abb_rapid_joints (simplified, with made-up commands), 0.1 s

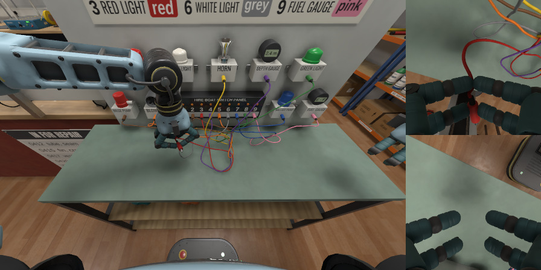R joints 126 99 -105 105 -90 112 71, 344 -511 166, -1 0 -100, -43 90 1, 26, tips 19 -21 109, 19 21 109, -19 21 109, -19 -20 109. L joints 129 31 -112 112 -60 78 0, 392 75 171, 0 0 -100, 32 -95 0, 0, tips 19 7 108, 19 -7 108, -19 -11 108, -19 12 108. Torso joints 644. Base. Head 0 48. Camera 132 -2 503, 67 0 -74, 0 -100 0
T_ROB_R: MoveAbsJ [126.0,99.5,-104.9,104.6,-90.1,111.9,70.7], v10, fine, tool0;
T_ROB_R: g_MoveTo 25.7;
T_ROB_R: Set_thumb [18.6,-21.1,109.4];
T_ROB_R: Set_index [18.6,20.8,109.2];
T_ROB_R: Set_middle [-18.6,20.8,108.9];
T_ROB_R: Set_ring [-18.6,-20.5,109.0];
T_ROB_L: MoveAbsJ [128.8,30.8,-112.5,112.2,-59.7,78.1,0.4], v10, fine, tool0;
T_ROB_L: g_MoveTo 0.0;
T_ROB_L: Set_thumb [18.6,6.9,108.0];
T_ROB_L: Set_index [18.6,-7.4,107.9];
T_ROB_L: Set_middle [-18.6,-11.1,107.9];
T_ROB_L: Set_ring [-18.6,11.7,108.0];
Set_torso [644.5];
Set_base [0.0,0.0,0.0];
Set_head [-0.1,48.0];

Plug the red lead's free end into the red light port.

T_ROB_R: MoveAbsJ [126.0,99.4,-104.8,104.5,-90.1,112.0,70.7], v10, fine, tool0;
T_ROB_R: g_MoveTo 25.5;
T_ROB_R: Set_thumb [18.6,-21.1,109.0];
T_ROB_R: Set_index [18.6,20.6,109.1];
T_ROB_R: Set_middle [-18.6,21.2,109.4];
T_ROB_R: Set_ring [-18.6,-20.3,108.9];
T_ROB_L: MoveAbsJ [134.5,30.0,-116.7,112.8,-55.2,76.1,31.1], v300, fine, tool0;
T_ROB_L: Set_thumb [18.6,-0.7,102.5];
T_ROB_L: Set_index [18.6,4.0,99.4];
T_ROB_L: Set_middle [-18.6,0.7,99.9];
T_ROB_L: Set_ring [-18.6,0.3,100.0];
